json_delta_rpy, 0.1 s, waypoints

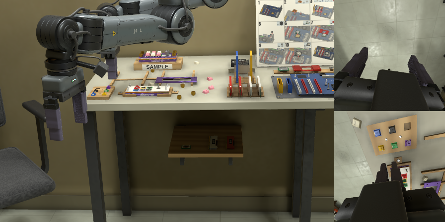R 397 -26 77, 0 0 -100, 27 -96 0, 12. L 166 627 169, 0 0 -100, 0 -100 0, 94. Base. Camera -470 1595 616, 36 -87 -35, -93 -37 -5

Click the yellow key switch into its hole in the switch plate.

{"right": {"position": {"x": 10.2, "y": 10.5, "z": -0.8}, "rotation": {"roll": 0.0, "pitch": 0.2, "yaw": 0.0}}, "left": {"position": {"x": -0.2, "y": -0.3, "z": 0.4}}, "base": {"forward": 0.3, "left": 0.2, "turn_left": 0.0}}
